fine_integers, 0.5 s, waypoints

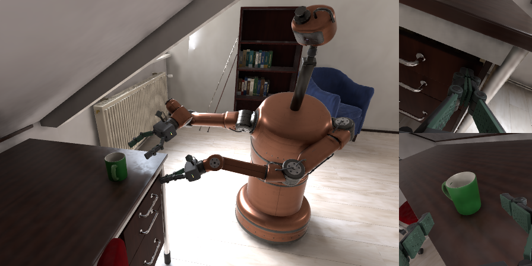R 623 -686 243, 77 -54 -34, -58 -82 0, 125. L 563 -603 60, 19 -91 -37, -98 -21 0, 0. Camera 1453 -246 742, -89 -18 -42, -20 98 1
62272,-68555,24345,22115,-7014,15564,12478,56268,-60341,5976,16648,-13487,11233,0

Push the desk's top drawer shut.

62286,-68519,24350,22106,-7012,15572,12479,56302,-61137,6054,16621,-13463,11252,0
